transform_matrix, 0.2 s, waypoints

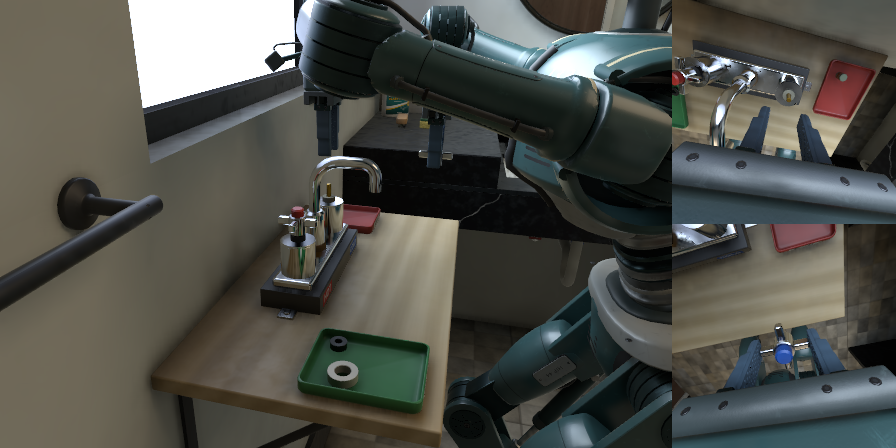R 275 -101 169, -1 0 -100, 0 -100 0, 57. L 445 -18 195, -2 0 -100, 1 -100 0, 36. Base. Camera 229 762 392, 23 -89 -38, -97 -26 1
right matrix: 1.000 0.004 -0.006 0.275 0.004 -1.000 0.004 -0.101 -0.006 -0.004 -1.000 0.169; gripper: 0.057
left matrix: 1.000 0.007 -0.015 0.445 0.007 -1.000 0.004 -0.018 -0.015 -0.004 -1.000 0.195; gripper: 0.036
base: 0.000 0.000 0.000

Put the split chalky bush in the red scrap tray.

right matrix: 1.000 0.005 -0.008 0.276 0.005 -1.000 0.000 -0.101 -0.008 0.000 -1.000 0.169; gripper: 0.046
left matrix: 1.000 0.016 -0.016 0.447 0.016 -1.000 0.000 -0.026 -0.016 0.000 -1.000 0.159
